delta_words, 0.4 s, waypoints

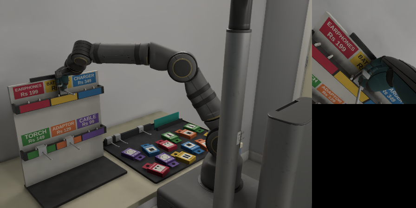R -337 306 1012, -17 96 21, -63 -28 72, 16, tips 15 44 100, 18 73 106, 3 74 105. Base. Camera 682, 0 34 94, 100 0 0

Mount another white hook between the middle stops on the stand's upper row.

R down 21 away 1 tipaway 0 close 15t500509495i500494500m500495499 B500500500
